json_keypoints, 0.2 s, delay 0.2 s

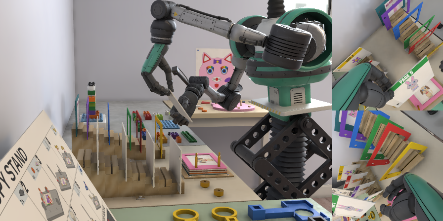R 399 75 163, 15 99 -2, 61 -11 -79, 15, tips 15 32 125, 21 62 126, 4 61 125, -13 62 122, -27 64 109. L 473 243 256, -54 -4 -84, -84 14 53, 0, tips 16 -40 124, 20 -54 125, 5 -52 125, -13 -50 121, -28 -50 109. Base. Camera 663 1334 391, -17 -97 -17, -99 17 1
{"right": {"points": [380.4, -43.4, 165.4, 388.2, 77.1, 176.5, 409.2, 73.3, 149.2], "thumb": [14.9, 31.9, 124.6], "index": [20.7, 61.6, 125.5], "middle": [3.7, 61.4, 124.9], "ring": [-12.8, 61.7, 121.6], "little": [-27.2, 64.1, 109.5]}, "left": {"points": [537.8, 247.1, 357.6, 465.1, 244.0, 261.6, 481.8, 241.2, 251.1], "thumb": [15.6, -39.8, 124.0], "index": [19.9, -53.8, 124.7], "middle": [4.5, -51.5, 124.9], "ring": [-12.9, -50.1, 120.9], "little": [-27.9, -49.7, 108.8]}, "base": [0.0, 0.0, 0.000]}

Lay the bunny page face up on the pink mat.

{"right": {"points": [400.1, -41.6, 187.7, 399.5, 77.5, 210.5, 425.8, 76.9, 187.4], "thumb": [14.6, 31.6, 124.6], "index": [20.7, 61.7, 125.5], "middle": [3.7, 60.7, 124.9], "ring": [-12.8, 61.6, 121.5]}, "left": {"points": [518.4, 230.7, 337.7, 438.8, 227.1, 247.5, 455.0, 224.1, 235.6], "thumb": [16.4, -54.8, 118.6], "index": [19.8, -45.3, 121.2], "middle": [4.2, -46.8, 122.6], "ring": [-12.1, -49.3, 120.3]}, "base": [0.1, 0.0, 0.000]}
